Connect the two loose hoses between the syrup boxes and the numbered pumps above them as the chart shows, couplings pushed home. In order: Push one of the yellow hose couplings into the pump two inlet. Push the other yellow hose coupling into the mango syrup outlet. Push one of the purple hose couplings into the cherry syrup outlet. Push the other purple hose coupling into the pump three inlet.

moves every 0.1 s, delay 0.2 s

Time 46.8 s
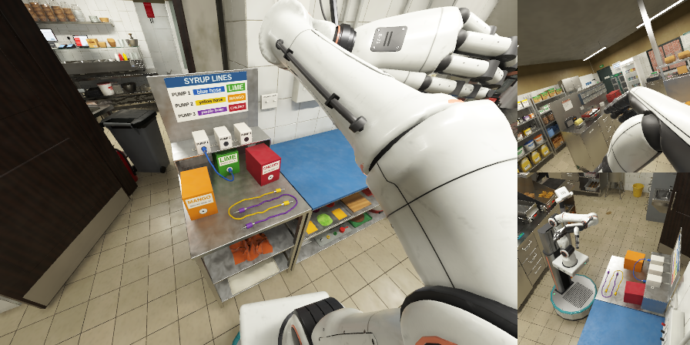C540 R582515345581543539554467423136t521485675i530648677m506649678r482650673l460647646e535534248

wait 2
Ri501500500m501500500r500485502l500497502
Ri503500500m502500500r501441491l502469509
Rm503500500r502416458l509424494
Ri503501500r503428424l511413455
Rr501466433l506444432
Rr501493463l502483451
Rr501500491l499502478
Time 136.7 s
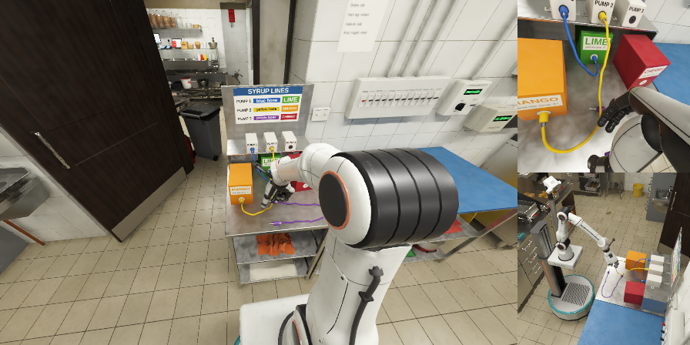C540 R510663387464593489548528583056t521527676i533605678m509605678r486557594l470555585e530535280

R513502495506490501500
R512503495505491501500
R512503496504491501500
R511504496504492501500
R511504496504492501500
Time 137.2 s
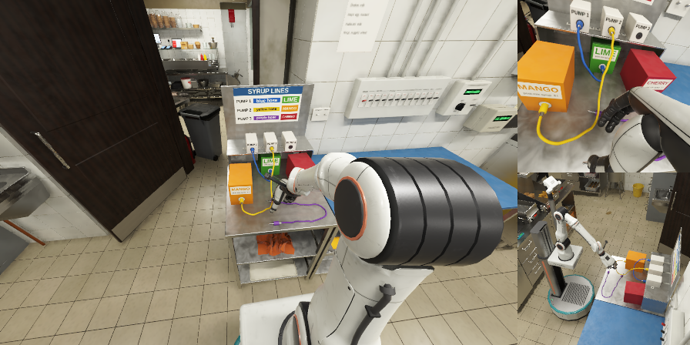C540 R518664384465594493529517594056t521527676i533605678m509605678r486557594l470555585e532534276

R511506495504491502500
R512507495504490503500
R512508496504489503500
R513511495504488504500
R514516494505486505500
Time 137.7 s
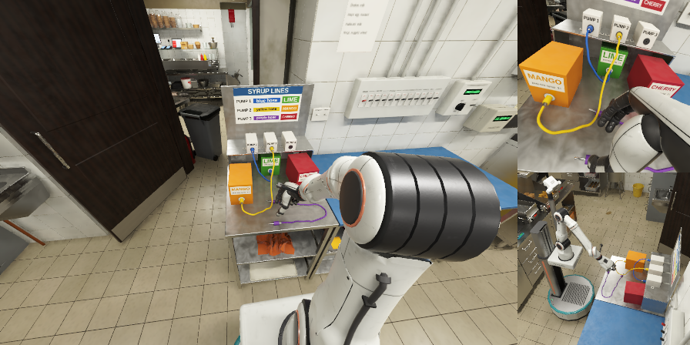C540 R524667382463593494512511599056t521527676i533605678m509605678r486557594l470555585e535534278

R512520494508488502500
R507521493510491496500
R501518493509495489500
R497513495507499485500
R494510497505500486500
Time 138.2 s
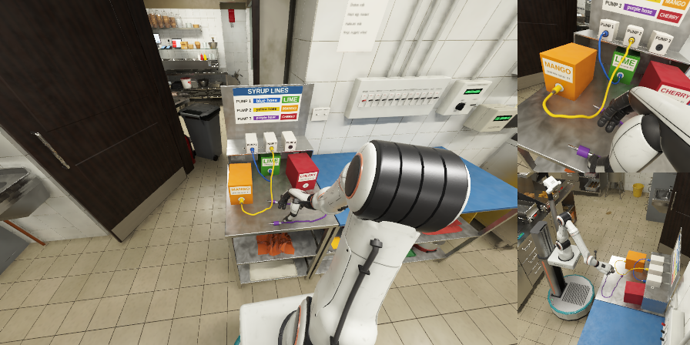C540 R529676379462593498490499599056t521527676i533605678m509605678r486557594l470555585e541537288

R494510497503500488500
R496508497501500492500
R498503498
hold
hold
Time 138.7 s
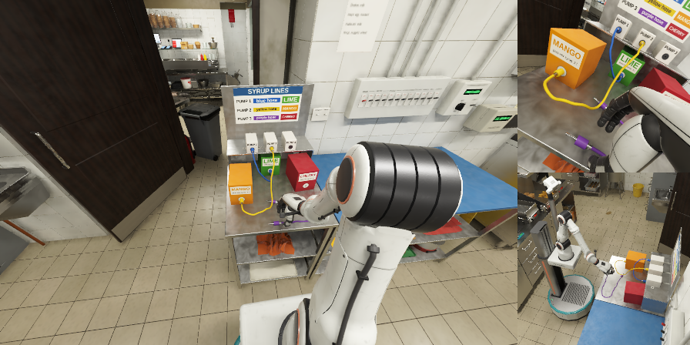C540 R529682378484599504488493599056t521527676i533605678m509605678r486557594l470555585e537536287

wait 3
R499500500
hold
hold
R499500499
R494506499t500506500i500494500m500494500
R488514500501501500500t500511500i500489500m500488500
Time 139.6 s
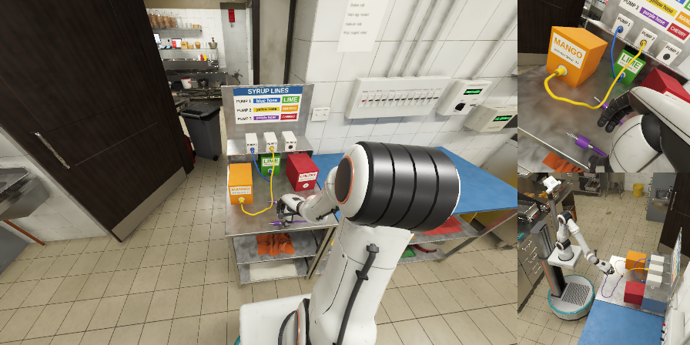C540 R528683378484599504488494599056t521527676i533605678m509605678r486557594l470555585e537536287

R489518500t500511500i500489500m500488500
R493518500t500510500i500494500m500495500
R497516500t500502500i500495500m500496500
R499515500t500502500
R501508500t500499500i500499500m500499500
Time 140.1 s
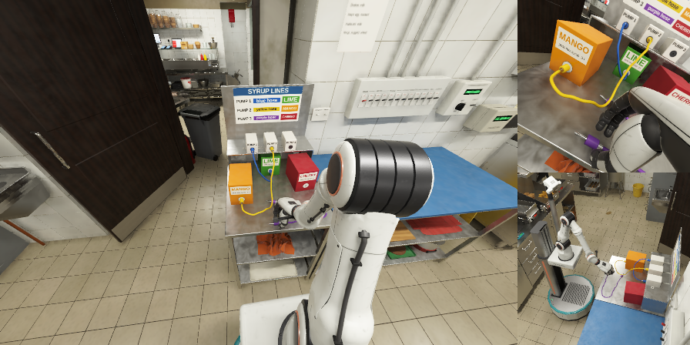C540 R524690379484599505489493599033t521539676i533594678m509593678r486557594l470555585e536539294

Rt500506499i500498499m500497499r500500498l500501498
R500504499t501512497i499495498m500494497r500500496l501500496
Rt501517496i499492498m500492497r500500496l501500496
R500503500501500501500m500494498r500500496l501501496
Ri499494499r500500496l501501496
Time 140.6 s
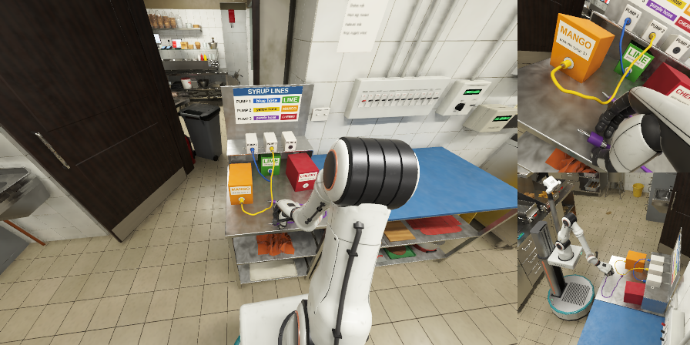C540 R524693379484599505489493599024t522544675i533590677m509589677r486557592l470556583e536540298

Ri499493498m500497499r500501496
Rr500501496l500501497
R500502499t500508498i499492498m500497499r500501496l500501497
R500503499t501510497i499493498m500496499r500501496l500501497
Rr500501496l500501497
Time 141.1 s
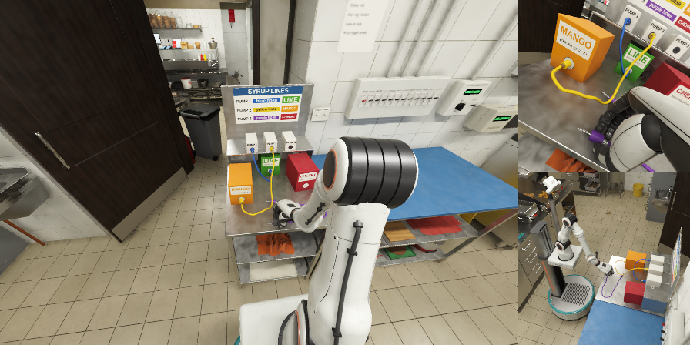C540 R524693379484599506489493599014t522551674i533588677m509584675r486557586l470557577e537541298

hold
Rr499502498l500501498
Rl500501499
hold
Rr500502499
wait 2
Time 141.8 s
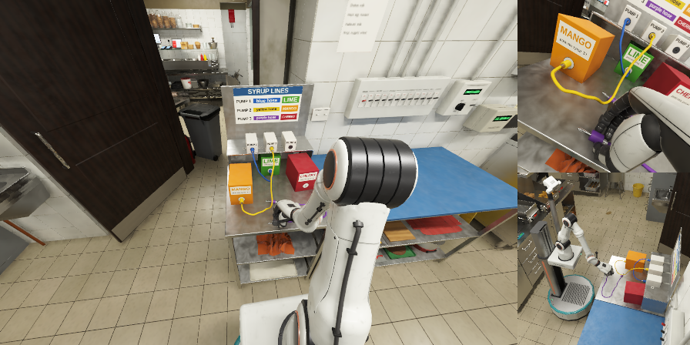C540 R524693379484599506489492599014t522551674i533588677m509584676r486561580l469559572e537541298

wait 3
R500500499t501512497i499492498m500495499
R500496499t501513497
R500492499i499491498
R501488500t501514496i499490498m499494498
R501486500t501512497i499491498
R501485500t500509497i499492498m500495498
R500490499t501510497
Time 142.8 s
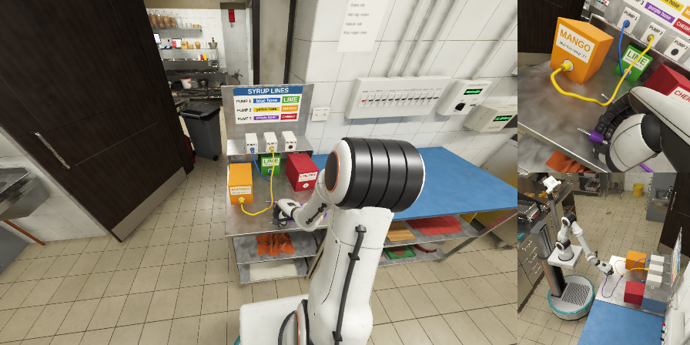C540 R524691379484599506489492599014t522551675i533587678m509584677r486561580l469559572e536539295

hold
hold
hold
R500504500499500498500
R499509500497500497500
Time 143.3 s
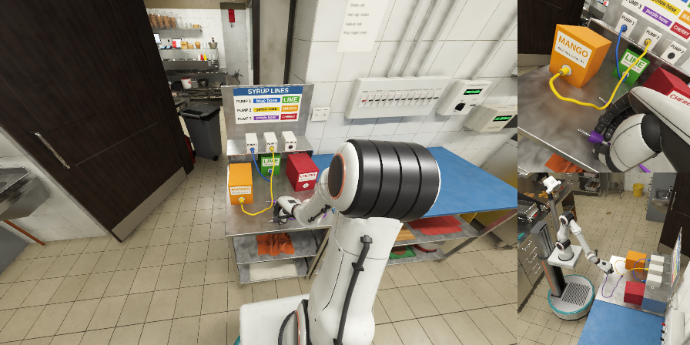C540 R524687379484598506489493599014t522550675i534587678m509583677r486561580l469559572e536538291

R498511501496499496500
R499511500497499496500
R499508500498500496500t501513496i499491498m499494498
R499505499498500497500t501514496
Rt501515495i499491497m499493497
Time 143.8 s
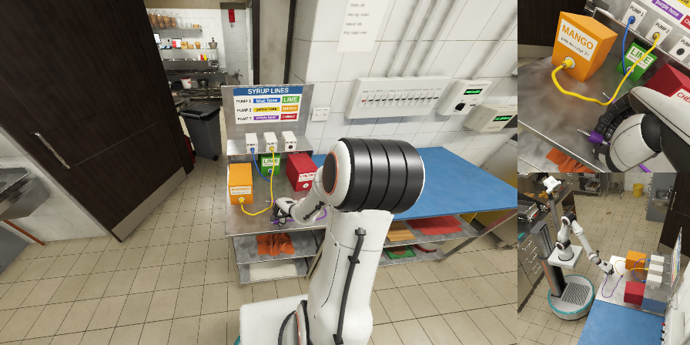C540 R524691379489599501488498599014t522550675i534587678m509583677r486561580l469559572e535539295

R501501499i498490497
Rt502518495i498489497m500492497
hold
Rt502517495
Rt501511496i499493497m499495497r500499502l501499502
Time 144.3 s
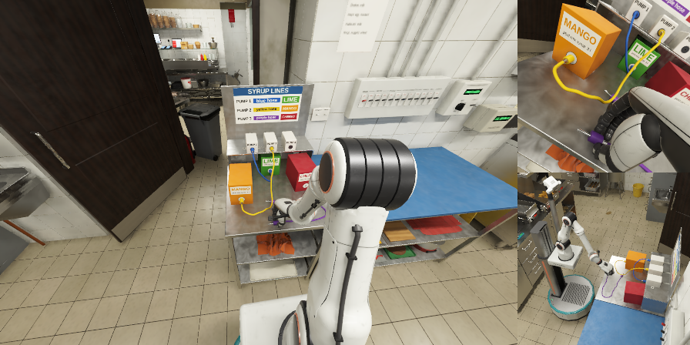C540 R523693379491600499488500599013t522550675i534586678m509583677r486561580l469559572e534540296

R500502499t500501499i499499498m500502499r500497509l501497508
R501503499t500494501i500503500m500506501r500497507l501498506
R501504499t500493501i500504500m500507501r500498510l501498509
R501504499t500493501r500499507
R500505499t500494501i500502500m500506502r500498504l501498504
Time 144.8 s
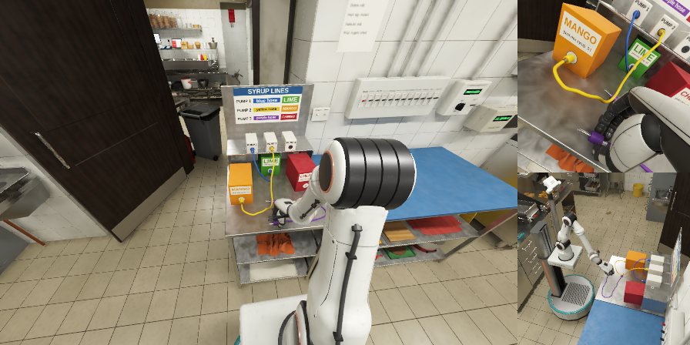C540 R523693379491600499488500599018t521547676i534588678m509585676r486558587l470557579e534540296

Rr500500502l500500502
Rt500494502i500500501m500506503l500500501
Ri500499500
Rt500494502m501507503
Rt500498501i500497500m501502502
R501504497t500503500i500495500m500498501
R501503497t500504500m500497501
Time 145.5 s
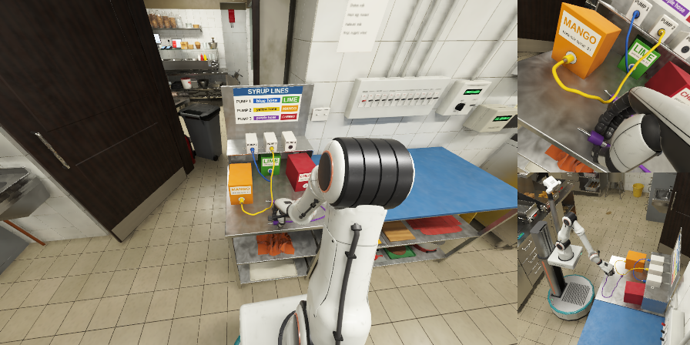C540 R523693380492600499488500599022t522545676i534589678m509588677r486557594l470556585e534540297

Ri500494500m500496501
Rt499500500i500499500m500496501
R500503498m500496501
Ri500501499m500496500
Rm500496501
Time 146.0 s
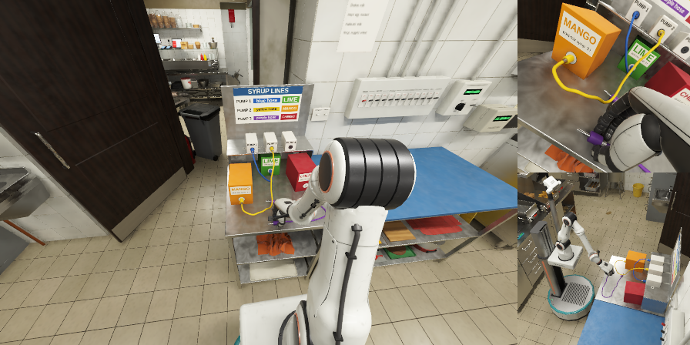C540 R523693379492600499488500599017t522546677i534585679m509583678r486557594l470556585e534540296

Rt500502500i500499500m500501501
Rt501509498i499495499m500499499r500500499l500500499
Rt501516496i498492498m500496498r500500496l501500496
Rt502520494i498490497m499492497
Rt502519494m499492497r500500496l501501496
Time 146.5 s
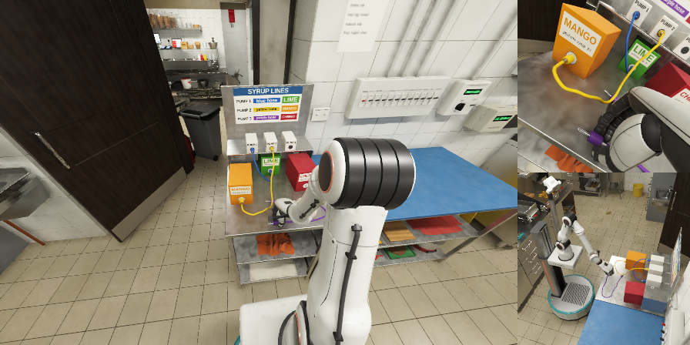C540 R523693379492600499488500599015t521547677i534585678m509581677r486557593l470556584e534540296

Rt502519494i499489497r500500496l501501496
Rr500500496
Rt502521493i498489496m500491496r500501496l500501497
R501500498t502522493i498488496m500490496r500501496l500501497
R502496498t502523493r499501496l500501497
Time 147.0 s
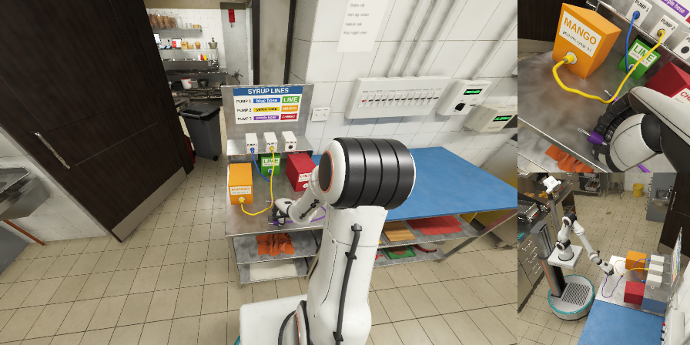C540 R523693379491600499488500599013t521548676i534585678m509580677r486557586l471557578e534540297

R507490501500500501500i498488496r499501496l500501497
R513486504500501503500
R519487506500502506500t502523492i497487496r500502498l500501498
R521491506499503509500
R524492507498504511500
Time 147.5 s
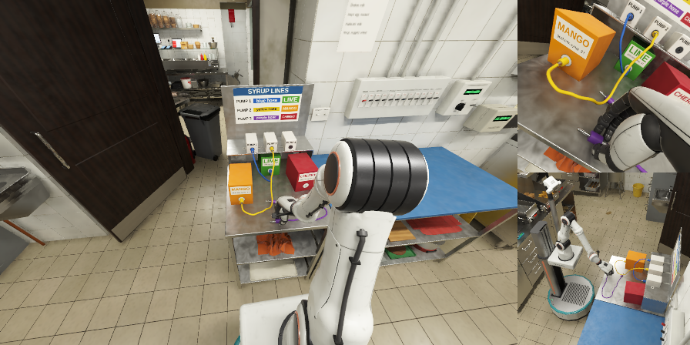C540 R527689380488599499489500599013t521548677i534585678m509581678r486558581l469558574e536539294

R533491509497507512500m499489495r499502499
R542490511495510512500
R548490512494513507500
R551490513494515501500
R547490513494516498500
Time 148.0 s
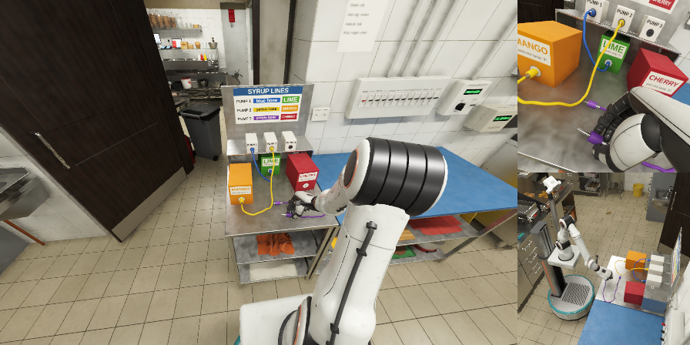C540 R543684385468595497502504600013t521548677i534584678m509580677r485561580l469559573e544541296

R541492512493517496500
R534493510493516496500
R530494509493514496500
R526495508493513496500
R523496508493513497500
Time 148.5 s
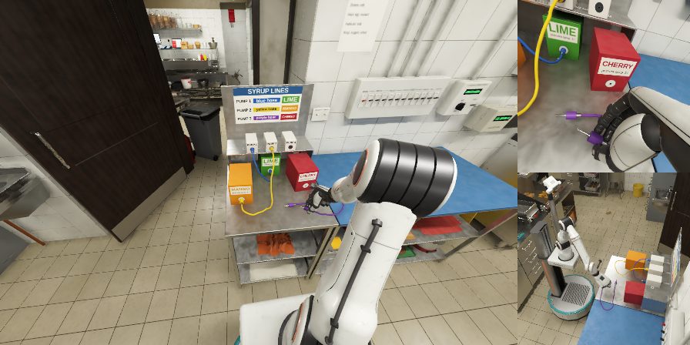C540 R566680391468595494531516594013t521548677i534584678m509580677r485561580l469559573e549542296

R520496507492513497500
R520497506491514497500
R520496507490514497500
R520497507490515497500
R518497507490515496500
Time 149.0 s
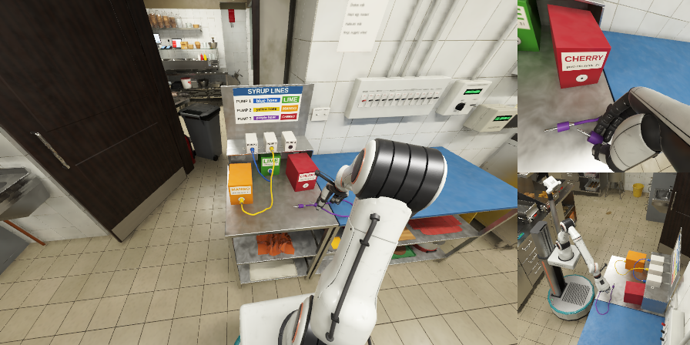C540 R579679394468594487554529579013t521548677i534584678m509580677r485561580l469559573e550544300

R515498505491515495500
R514498506492516494500
R512498505493516494500
R509498504495515492500
R506499504498515490500
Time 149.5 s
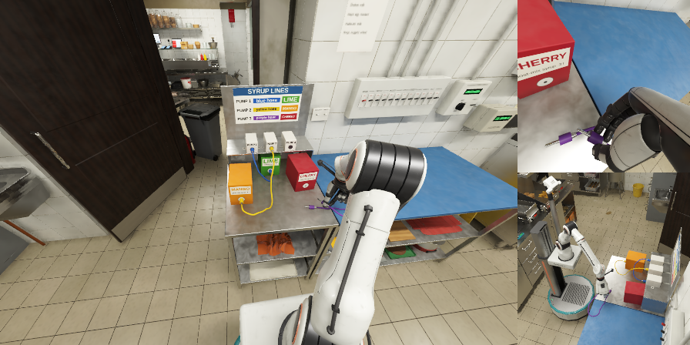C540 R590678397469593481577536553013t521548677i534584678m509581677r485561580l469559573e552548307

R503499503501514489500
R500499501504513489500
R498499500506512489500
R496500500508511489500
R493501501510509489500
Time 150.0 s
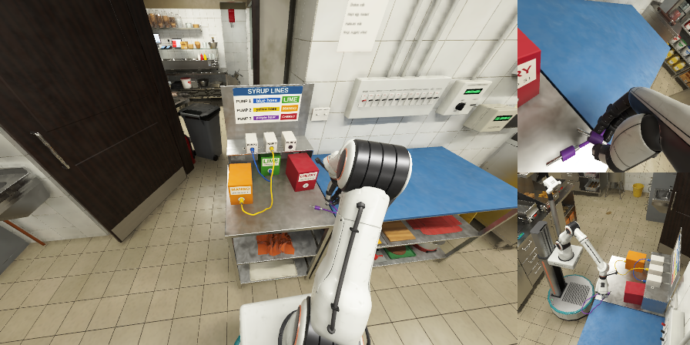C540 R594678399482598490594521529013t521548677i534584678m509581678r485561580l469559573e549549310

R484504502510507490500
R475508504508506493500
R463512509504503496500
R458514513
R467514515500500500500
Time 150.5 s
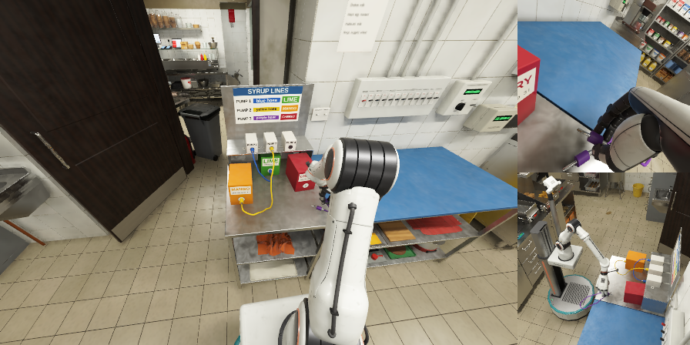C540 R589680402498600507599501515013t521548677i534584678m509581678r485561580l469559573e542548310

R481511514
R492506507
hold
hold
R500499499
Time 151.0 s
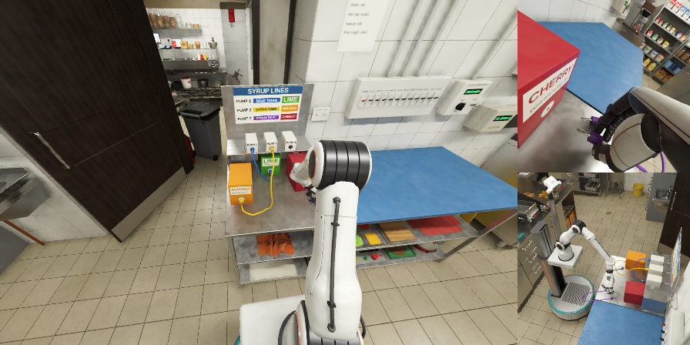C540 R577686408499600507599500515013t521548677i534584678m509580678r485561580l469559573e537553317

hold
hold
R498498509
R497497520
R496496527499500500500
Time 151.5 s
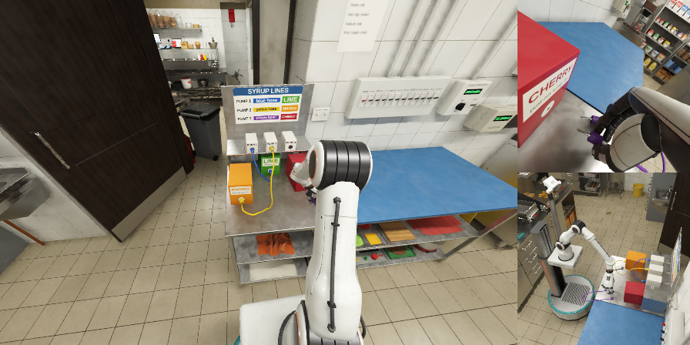C540 R577686409499600508599500515013t521548677i534584678m509580678r485561580l469559573e537552317

R496496527499501500500
R496497525
R496498520
R498498511
R500498504501500499500
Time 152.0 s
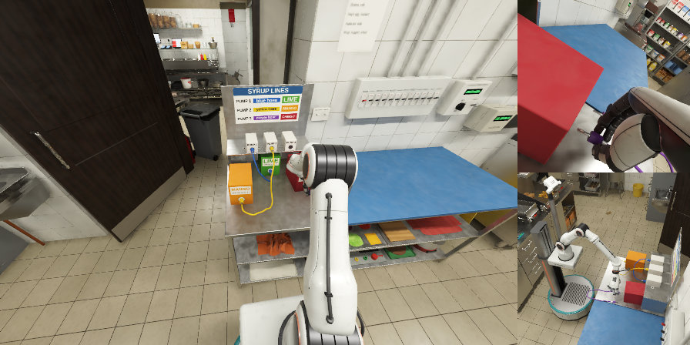C540 R575685422499600506599500514013t521548677i534584678m509580677r485561580l469559573e537559324

R500499499
hold
R500499499
hold
R500499500
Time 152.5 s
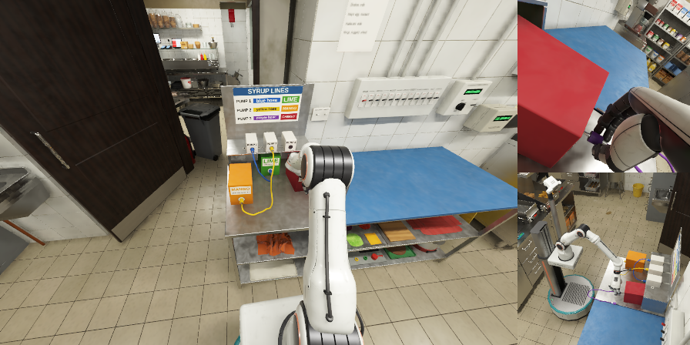C540 R574685425500600507599499514013t521548677i534584678m509580677r485561580l469559573e536561326

R500500502
R500500504
R499499504
R499498504
R499499504
R499499503
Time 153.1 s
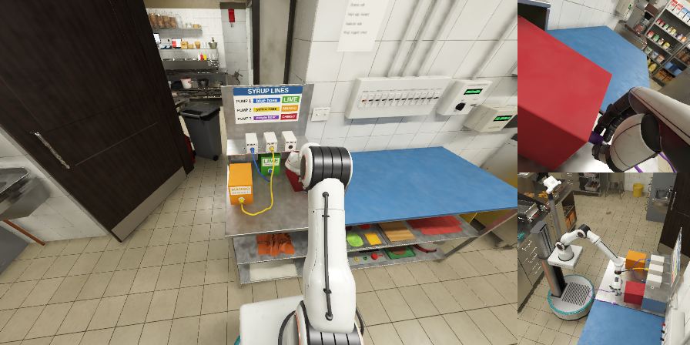C540 R574685426500600507599500514013t521548677i534584678m509580677r485561580l469559573e536562327

hold
hold
hold
hold
hold
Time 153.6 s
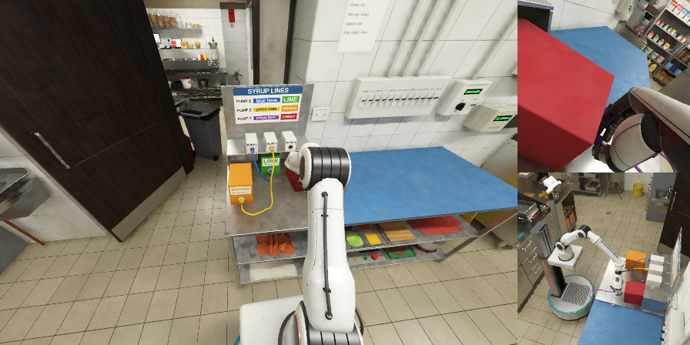C540 R574685428500600507599499514013t521548677i534584678m509580677r485561580l469559573e536563328

R500499502
R499499505t503529490i497484495m499487494
R498499506t504530489i497484494m499486494
R499498507500499502500t504531489
R502499507498499511500i497484494
